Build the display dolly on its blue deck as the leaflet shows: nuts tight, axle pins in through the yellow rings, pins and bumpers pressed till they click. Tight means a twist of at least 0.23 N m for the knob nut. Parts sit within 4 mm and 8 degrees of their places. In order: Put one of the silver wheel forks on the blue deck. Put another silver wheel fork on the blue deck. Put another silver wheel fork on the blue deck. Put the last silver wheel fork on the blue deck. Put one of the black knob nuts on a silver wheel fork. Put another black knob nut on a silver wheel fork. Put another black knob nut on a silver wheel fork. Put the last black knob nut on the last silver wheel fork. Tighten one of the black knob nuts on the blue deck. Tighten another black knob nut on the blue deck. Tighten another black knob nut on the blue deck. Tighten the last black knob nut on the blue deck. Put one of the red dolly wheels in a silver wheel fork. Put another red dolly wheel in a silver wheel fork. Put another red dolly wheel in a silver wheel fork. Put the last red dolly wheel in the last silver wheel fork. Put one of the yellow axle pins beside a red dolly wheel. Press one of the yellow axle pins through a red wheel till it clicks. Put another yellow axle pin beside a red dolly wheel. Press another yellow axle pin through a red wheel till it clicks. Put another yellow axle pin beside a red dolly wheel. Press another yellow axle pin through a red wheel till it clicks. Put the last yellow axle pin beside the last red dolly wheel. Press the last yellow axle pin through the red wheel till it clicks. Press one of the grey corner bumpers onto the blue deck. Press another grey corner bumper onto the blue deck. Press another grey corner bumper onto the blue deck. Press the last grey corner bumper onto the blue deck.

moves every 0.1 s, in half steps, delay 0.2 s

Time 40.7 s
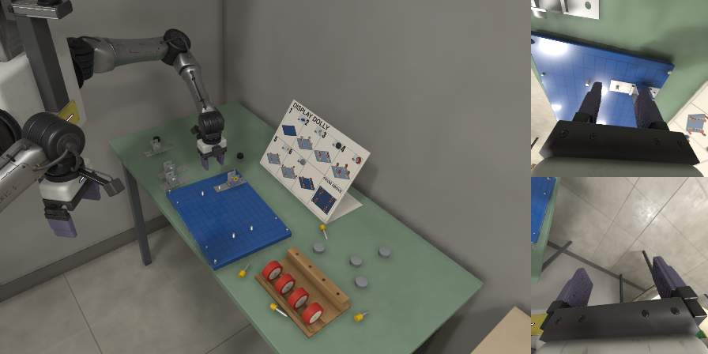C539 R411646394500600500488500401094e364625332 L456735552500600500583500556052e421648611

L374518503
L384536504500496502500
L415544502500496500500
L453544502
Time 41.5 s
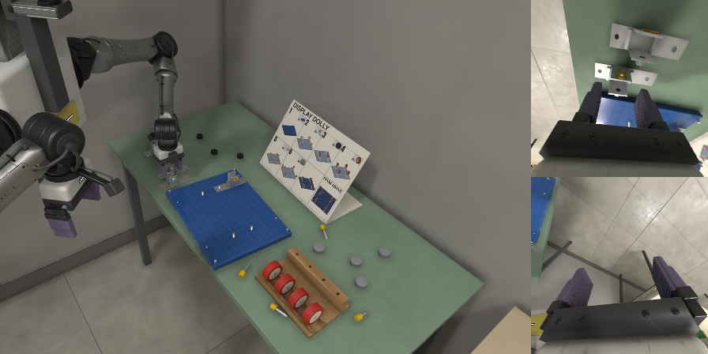C539 R411646394500600500488500401094e364625332 L420745553500600500580500560052e406653620

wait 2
L502512502
L502524502
L500532500
L500534500
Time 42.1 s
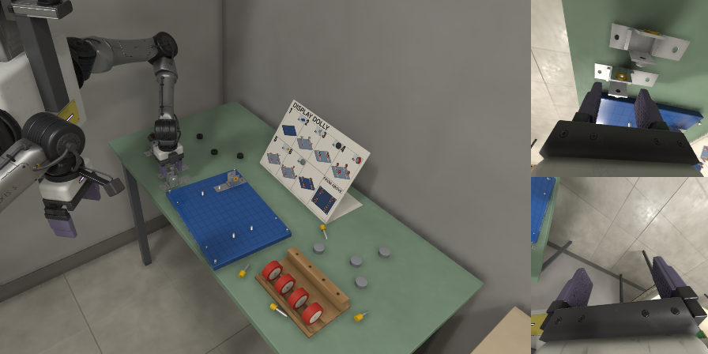C539 R411646394500600500488500401094e364625332 L420746553500600500580500560052e406654620

L500532500
L500526500e514510488
L498516500e511504491
Le505502495
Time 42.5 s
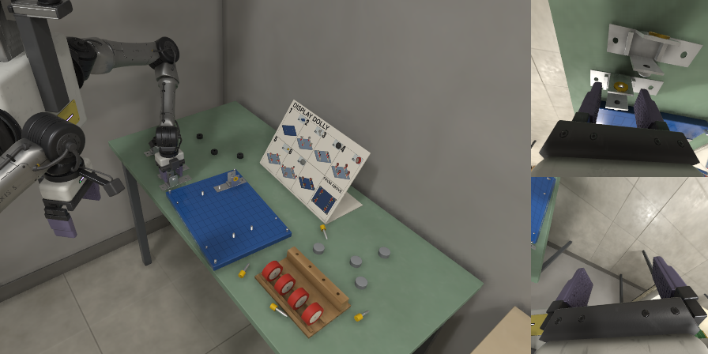C539 R411646394500600500488500401094e364625332 L420753553500600500580500560052e408657617

L500500500
L500500500500500500460
L500500500500500500460
L500500500500500500460
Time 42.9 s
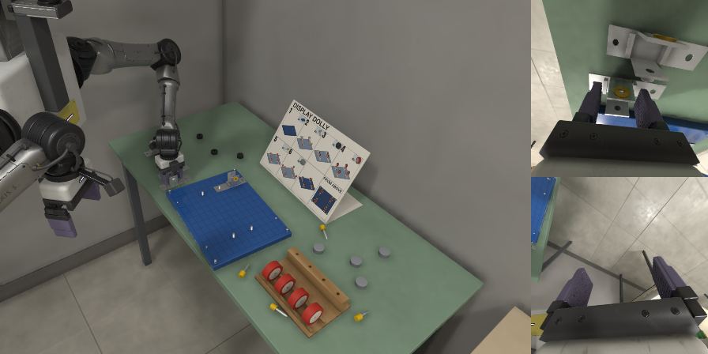C539 R411646394500600500488500401094e364625332 L420755553500600500580500560052e409658616

hold
hold
L500500500500500500460
L500500500500500500466
hold
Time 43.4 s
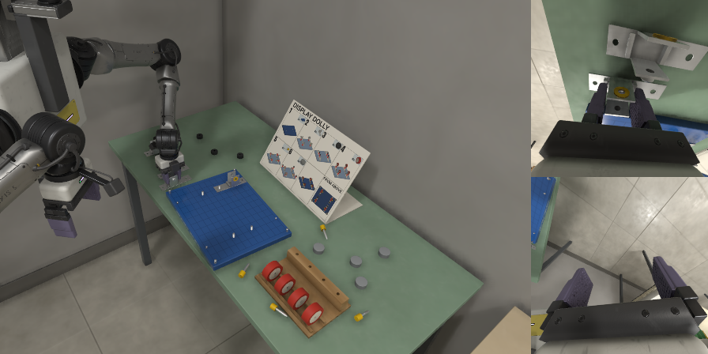C539 R411646394500600500488500401094e364625332 L420755553500600500580500560034e409658616

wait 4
L502482498
L507462491
L525442467500502500500
L545432438500506500500
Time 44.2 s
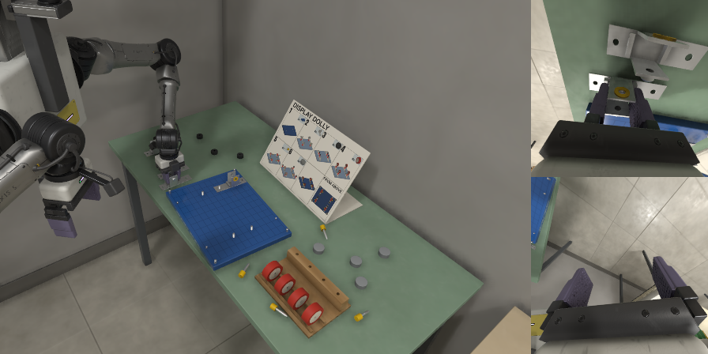C539 R411646394500600500488500401094e364625332 L420754553500600500580500560034e409657617

L563436412500508500500
L568452402500508500500
L563482410500508500500
L551508426500508500500e562516432
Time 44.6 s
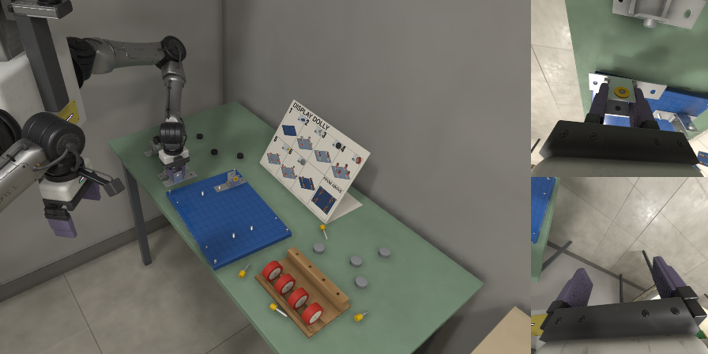C539 R411646394500600500488500401094e364625332 L428741541500600500582500557034e417655612

L528524457e537516453
L510528487
L500520502
hold
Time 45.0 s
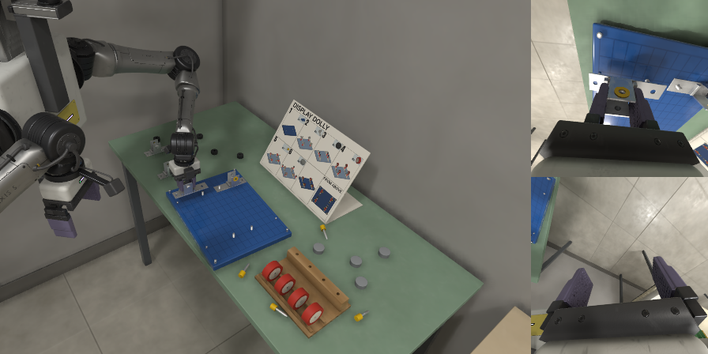C539 R412646394500600500488500401094e364625332 L439741526500600500585500553034e430658598

hold
hold
L500506500
L502514500498500500500
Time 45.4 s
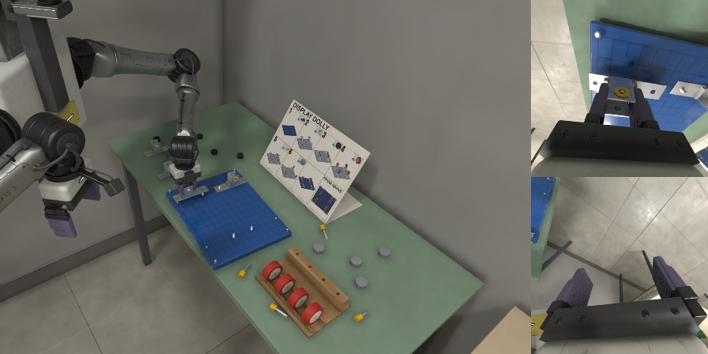C539 R412646394500600500488500401094e364625332 L439744526500600500585500553034e430659598

L502520500
L500520500
L500520500
L500516500
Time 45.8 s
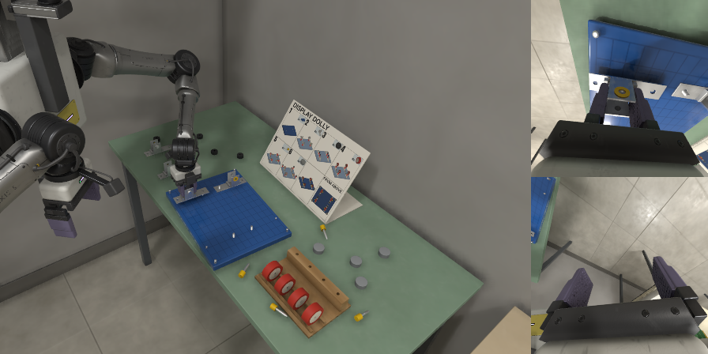C539 R411646394500600500488500401094e364625332 L439746526500600499585501553034e430661597

L500510500
hold
hold
L500502500500500500514
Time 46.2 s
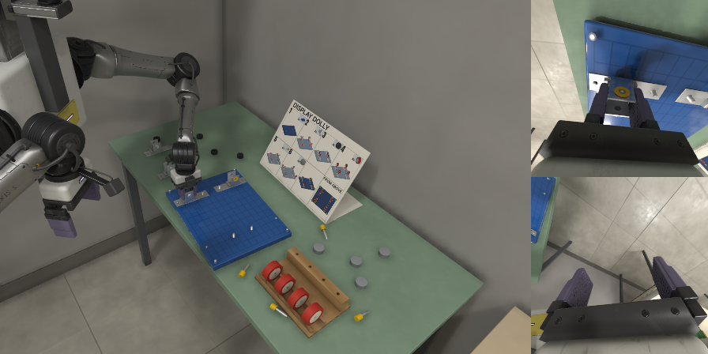C539 R411646394500600500488500401094e364625332 L439750526500600499585500553034e430663596

hold
hold
hold
hold
hold
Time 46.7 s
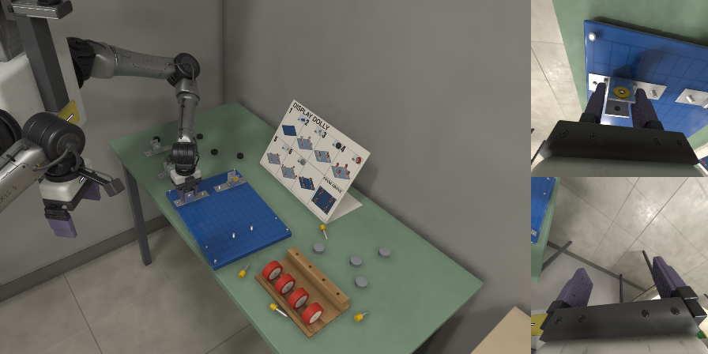C539 R411646394500600500488500401094e364625332 L439750526500600499585500553046e430663596

L500496500
L500484500
L500468502
L494450511
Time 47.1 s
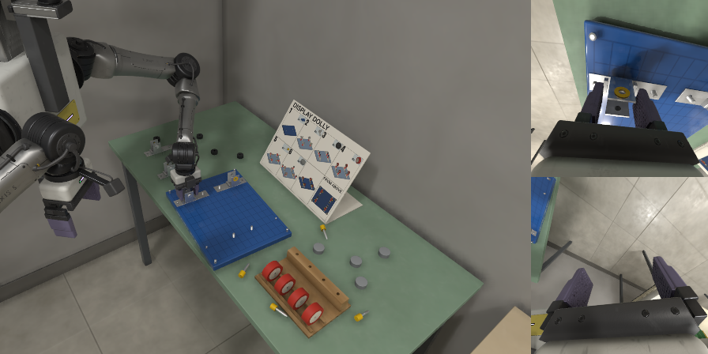C539 R411646394500600500488500401094e364625332 L439749526500600499585500553048e430663596

L486438526500498500504
L468448558500496502500e459456561
L452464586500494502500e433458577
L443482603502494500500e413462585
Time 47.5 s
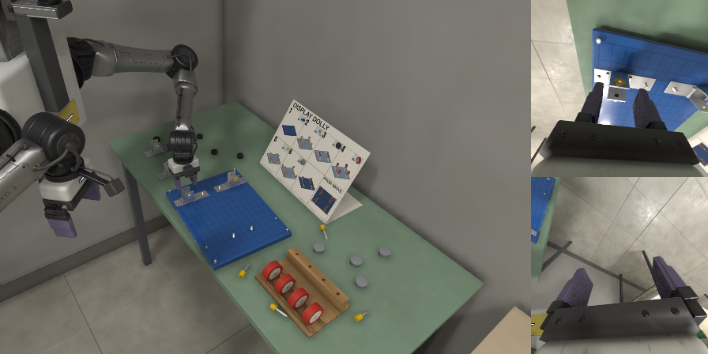C539 R412646394500600500488500401094e364625332 L437738529500600499584500554048e427657601

L441494605502494500500
L441504603500494500500
L441512603500494500500
L449528592502494500500
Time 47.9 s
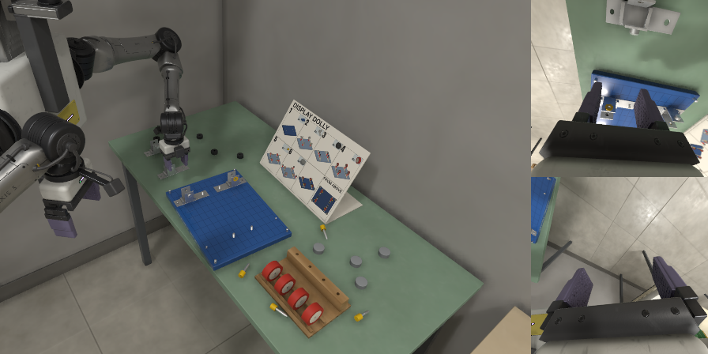C539 R412646394500600500488500401094e364625332 L423735554500600499581500558052e404648622

L459542577502494500500
L475544547
L487536520
L497520504
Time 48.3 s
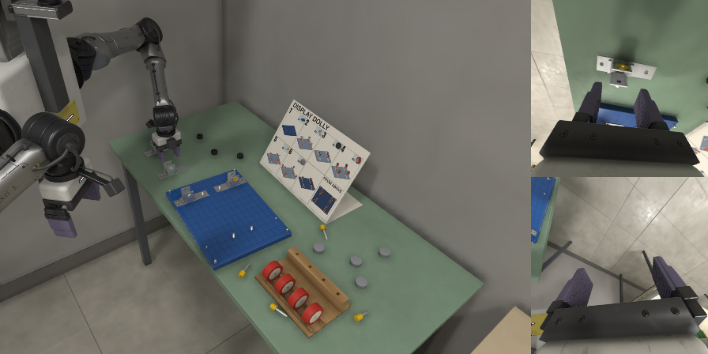C539 R411646394500600500488500401094e364625332 L415741570500600500579500561052e391644628

hold
hold
hold
hold
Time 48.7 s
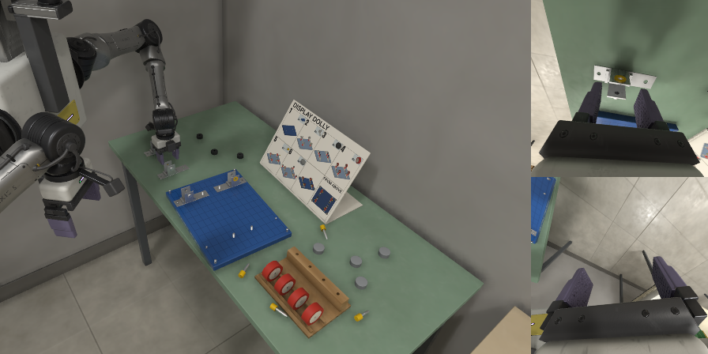C539 R411646394500600500488500401094e364625332 L414745571500600500579500561052e391646628

hold
hold
L502500498
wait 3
L500510498
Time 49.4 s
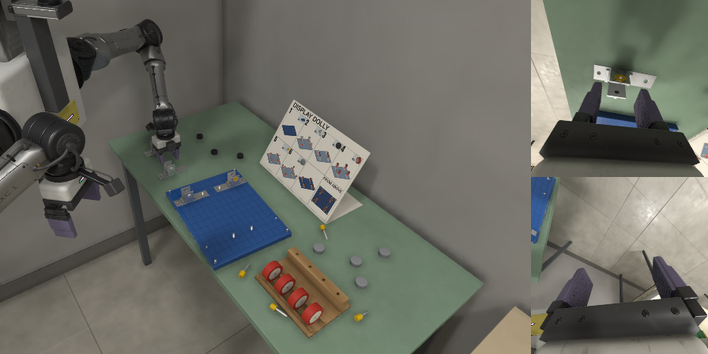C539 R411646394500600500488500401094e364625332 L414745571500600500579500561052e391646628

L501524494500502500500
L501532494
L500536498
L500532500
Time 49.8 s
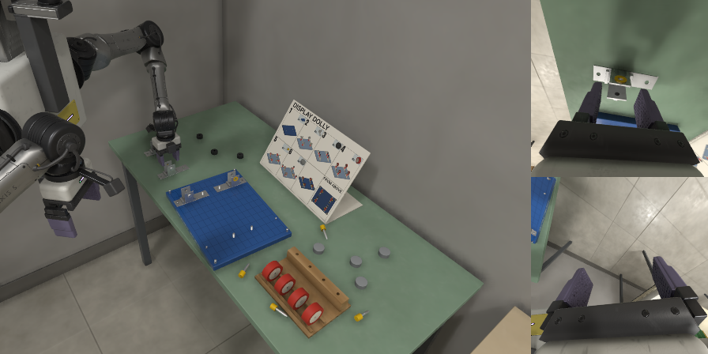C539 R411646394500600500488500401094e364625332 L414747570500600500580500560052e393647627

L500526500e519508491
L500516498e513502496
L502506500500502500500
hold
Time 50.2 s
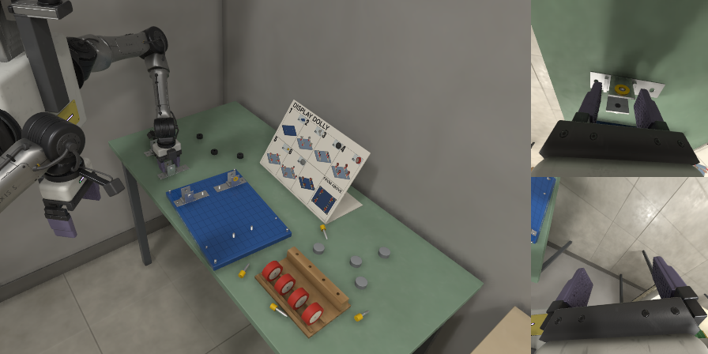C539 R411646394500600500488500401094e364625332 L414754570500600500580500560052e397651625

L500498500500500500460
L500498500500500500460
L500500500500500500460
hold
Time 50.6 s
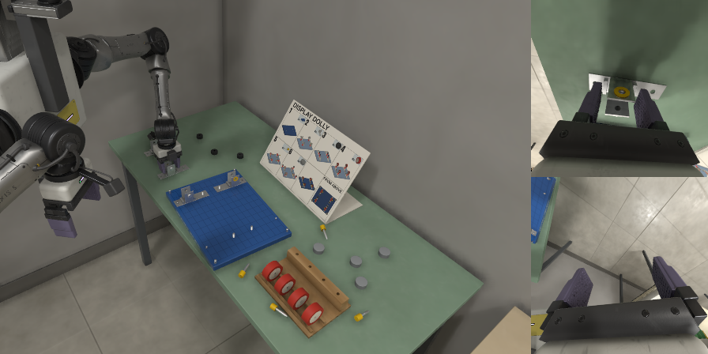C539 R411646394500600500488500401094e364625332 L414755570500600500580500560052e397651625

hold
L500500500500500500460
L500500500500500500466
hold
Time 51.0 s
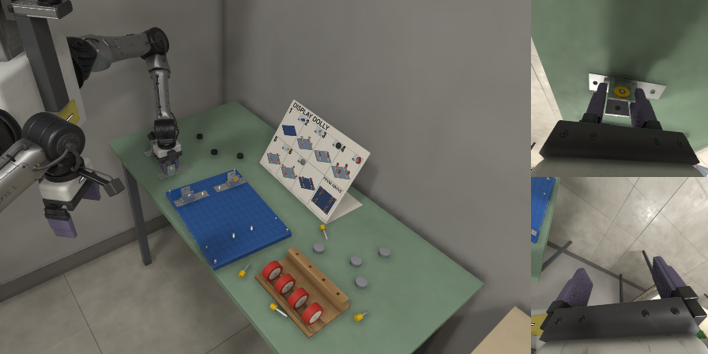C539 R411646394500600500488500401094e364625332 L414755570500600500580500560034e397651625

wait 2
L500484500
L500466498
L508436489
L515414476
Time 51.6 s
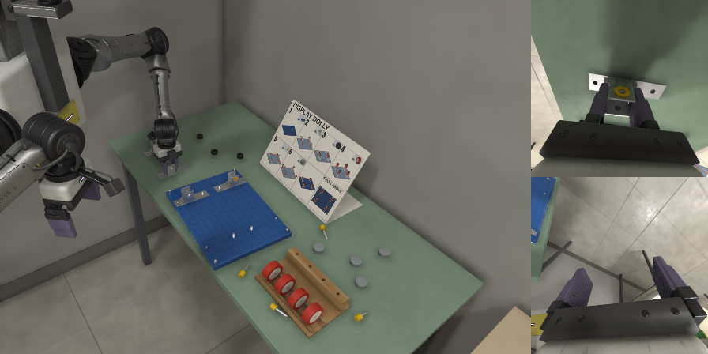C539 R411646394500600500488500401094e364625332 L414754570500600500580500560034e397650625

L531414452
L544430427500502500500
L555456407e589512458
L561476399500504500500
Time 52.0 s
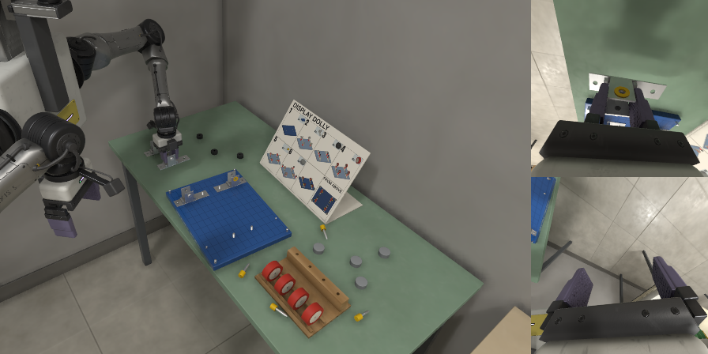C539 R411646394500600500488500401094e364625332 L418738564500600500580500560034e394645627

L563490396
L563498396498502500500
L561500395498502500500
L561498395500504500500e585518409
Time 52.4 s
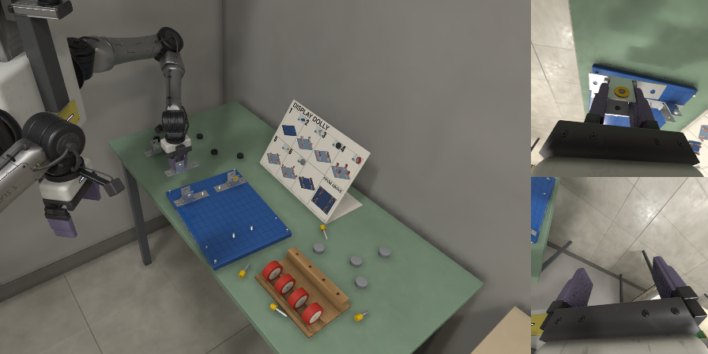C539 R411646394500600500488500401094e364625332 L430732543500600500581500558034e415649615

L563498396e580512404
L563500396e570510403
L561500395500502498500
L561498397498504498500
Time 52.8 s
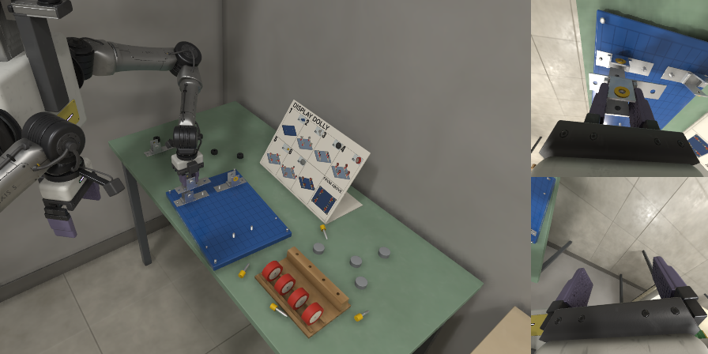C539 R412646394500600500488500401094e364625332 L443732521499600500583500556034e434654595

L561498397
L561500397500502500500
L561508397500502500500
L560518401
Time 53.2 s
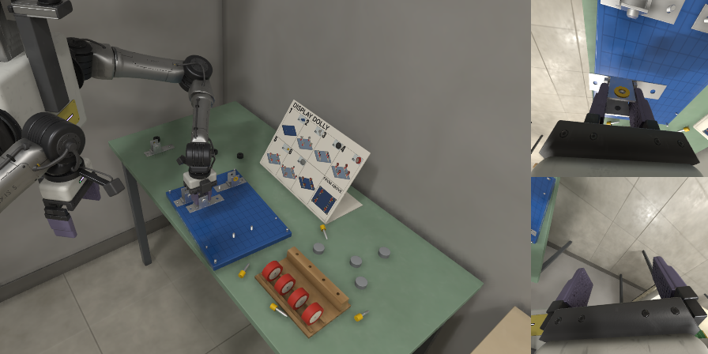C539 R411646394500600500488500401094e364625332 L458732496500600500584500555034e447657568

L547534422500502498500e511520409
L532546448e502524430
L515546476500502498500e495526461
L505536495e494520485
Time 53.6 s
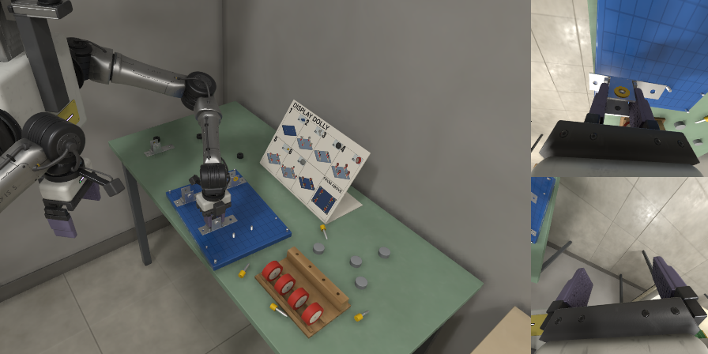C539 R412646394500600500488500401094e364625332 L469736478499600500584500554034e449661552

L501518504
L502506502
hold
hold
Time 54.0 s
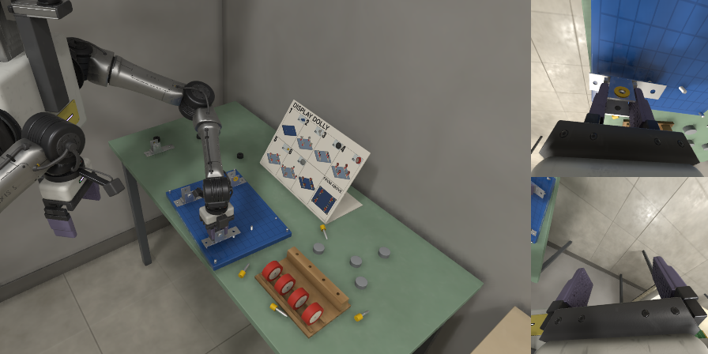C539 R411646394500600500488500401094e364625332 L470743474500600500585500553034e449665546

hold
hold
L500498502
hold
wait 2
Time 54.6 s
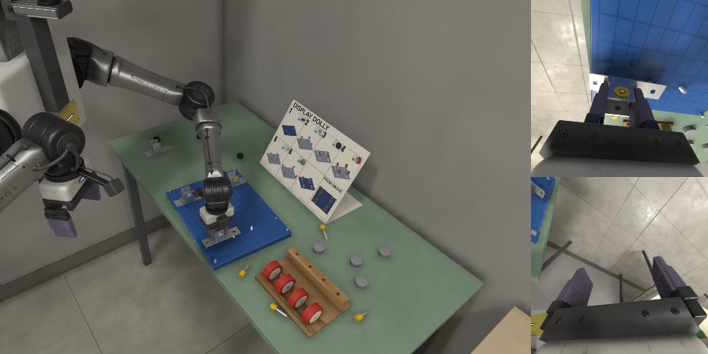C539 R411646394500600500488500401094e364625332 L471743475500600500585500553034e449665546

L500508500498500500500
L500516500
L500520502
L500520500
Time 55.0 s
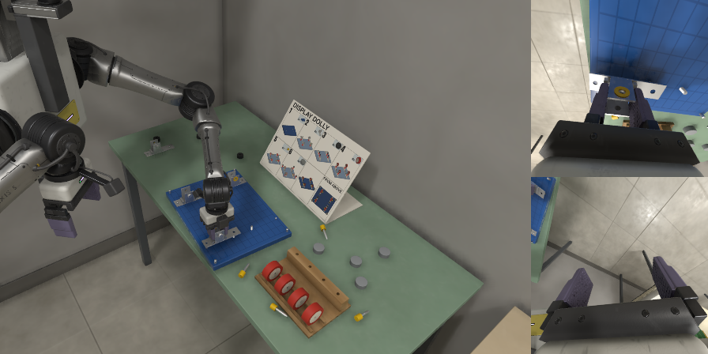C539 R412646394500600500488500401094e364625332 L471745475500600500585500553034e448665547

L500520500
L500518500
hold
hold
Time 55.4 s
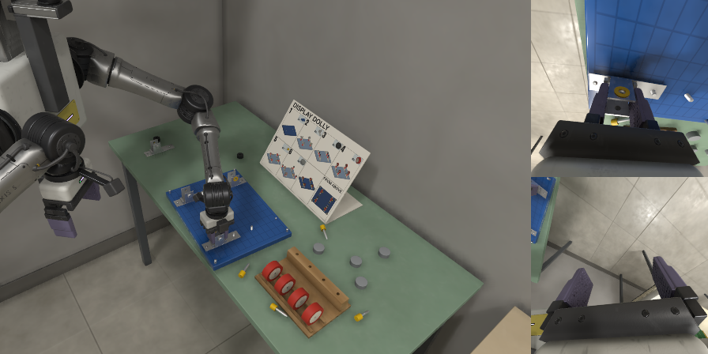C539 R411646394500600500488500401094e364625332 L471749475500600500585500553034e447668546

hold
L500502500e489522507
Le478546513
Le472556510
Le468558510
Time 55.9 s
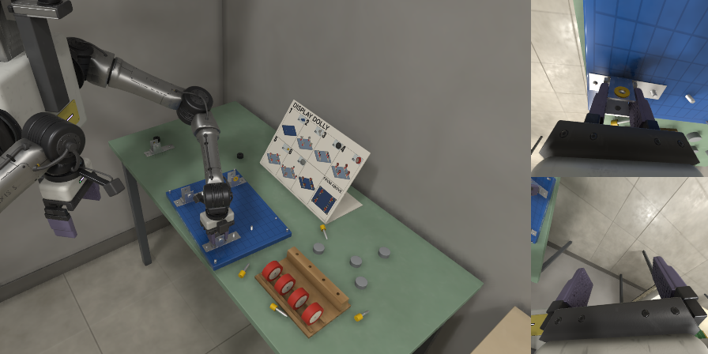C539 R412646394500600500488500401094e364625332 L471749475500600500585500553034e446670546

Le465558505
Le464556501
Le462554495
Le461552492
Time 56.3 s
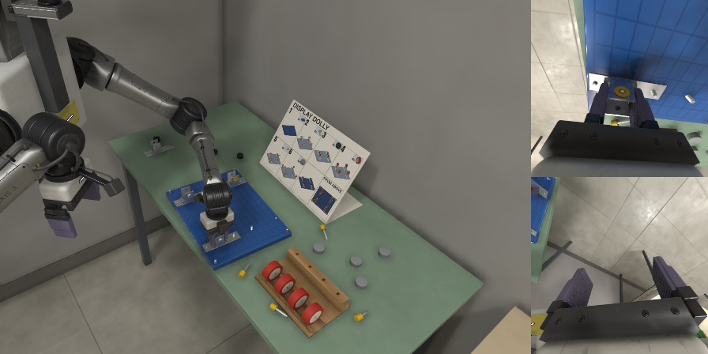C539 R411646394500600500488500401094e364625332 L471750475500600500585500553034e440682548

Le459550488
Le458548484
Le456546480
Le463540479
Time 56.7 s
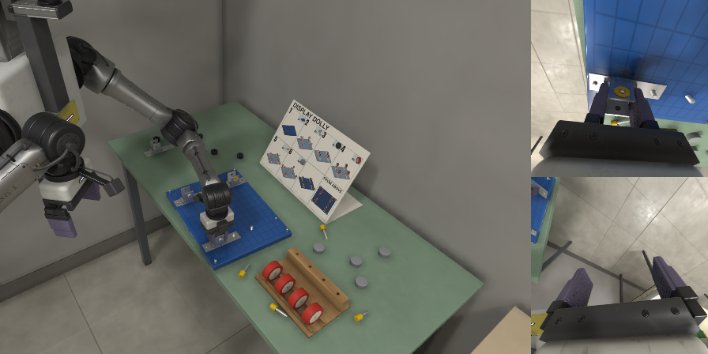C539 R411646394500600500488500401094e364625332 L471750475500600500585500553034e432693546

hold
hold
hold
hold
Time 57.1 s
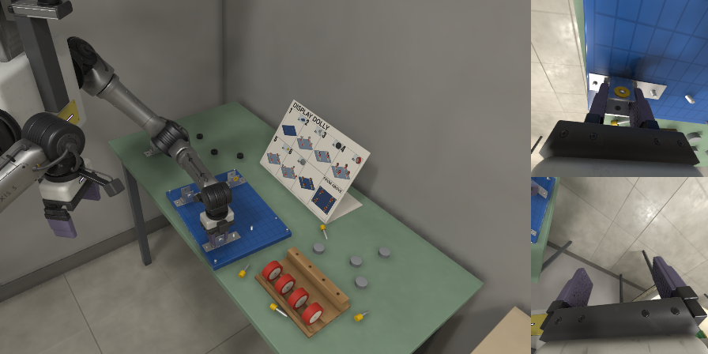C539 R411646394500600500488500401094e364625332 L471750475500600500585500553034e425701543

L500502500498500500514
hold
hold
hold
hold
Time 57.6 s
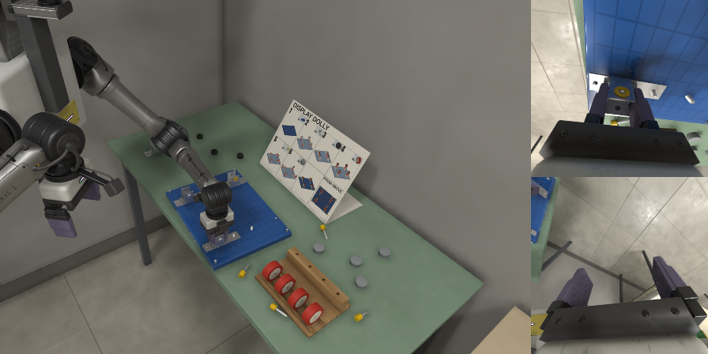C539 R411646394500600500488500401094e364625332 L471750475500600499585500553034e424701543

hold
L500494498
L500478498
L497458504500496500500
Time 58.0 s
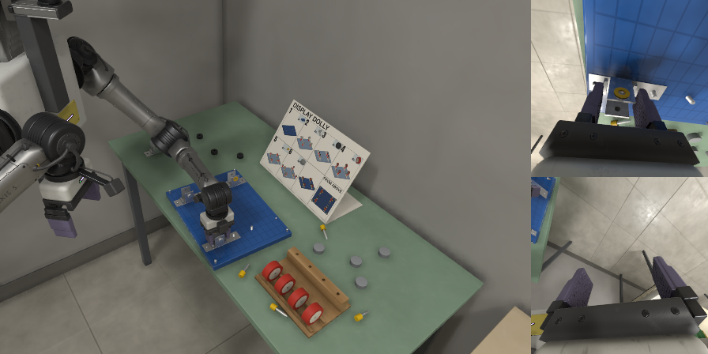C539 R411646394500600500488500401094e364625332 L471750475500600499585500553048e424701543

L491440519500488500500
L478436541500474500504
L458454573502452502500
L442476599502434502500
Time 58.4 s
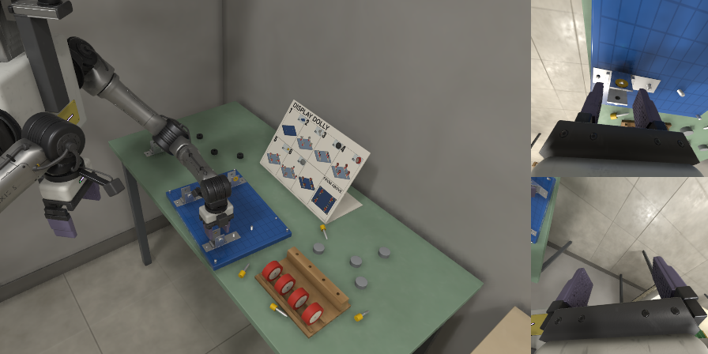C539 R412646394500600500488500401094e364625332 L470741476500600499583500556048e425700546

L434492612500426502500e434526600
L434498614500424500500e443502617
L434500614502424500500e439494617
L434502614500424502500e421500602
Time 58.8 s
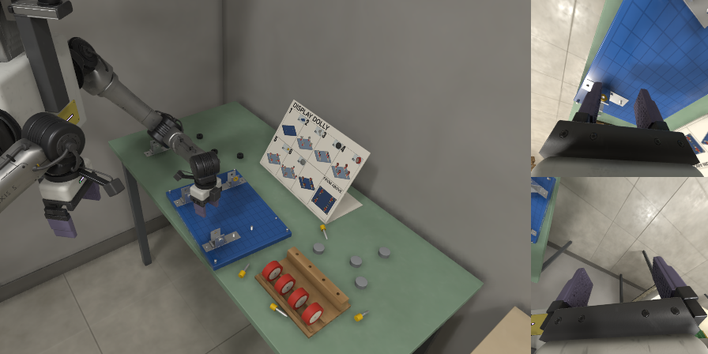C539 R411646394500600500488500401094e364625332 L459735495500600499551501586052e415705563

L432504612500424502500
L432502612500424502500
L436500612500424502500
L436502614502424500500
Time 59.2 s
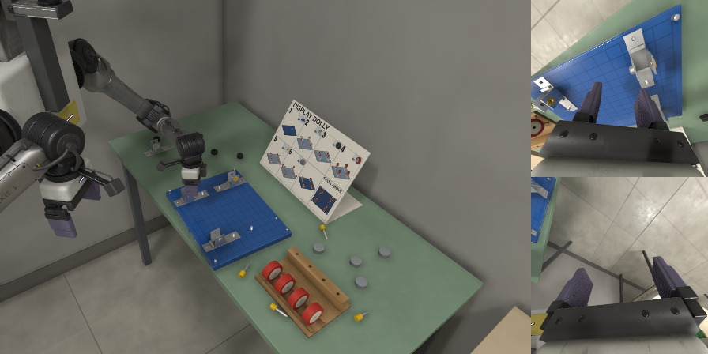C539 R411646394500600500488500401094e364625332 L445735519501600499497501600052e399704586

L434502614502424500500
L434502612500426500500
L434500610500426502500
L436500610500426502500
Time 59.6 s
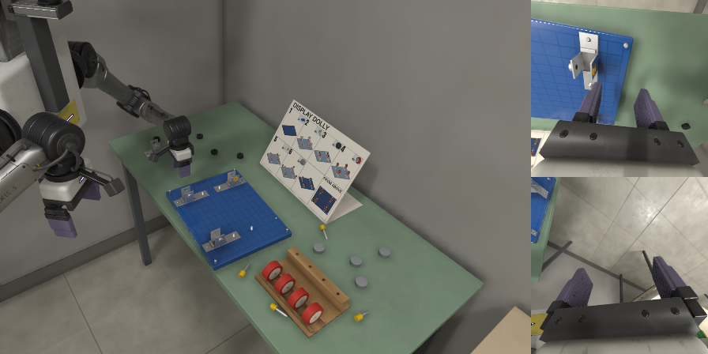C539 R411646394500600500488500401094e364625332 L431735544501600500443501582052e376699604

L436500608502426500500
L436502608502428500500e378448519
L436502608500426500500e365474485
L434502610500426500500e366488463
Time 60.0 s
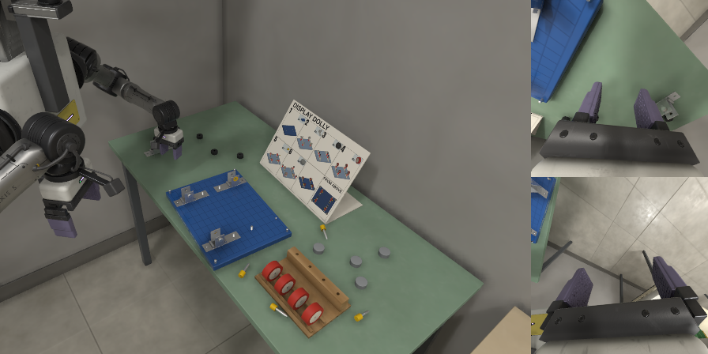C539 R411646394500600500488500401094e364625332 L417734567501600500408501540052e352685617

L432506612502426502500
L434514608502428502500
L444532595502436500500
L456546573500450500500
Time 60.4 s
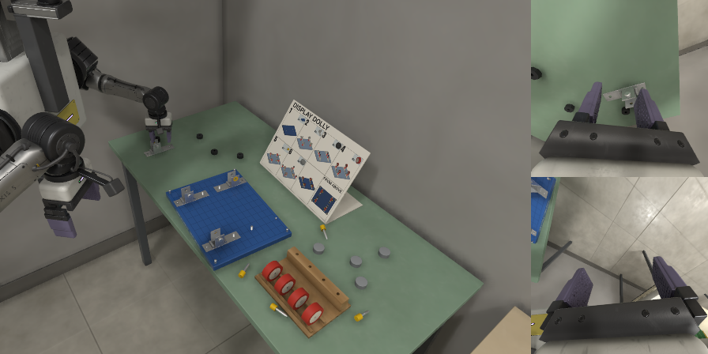C539 R411646394500600500488500401094e364625332 L403735591501600500401501486052e324680612

L474548541500472500500
L490540515500488500500
L498524502
hold
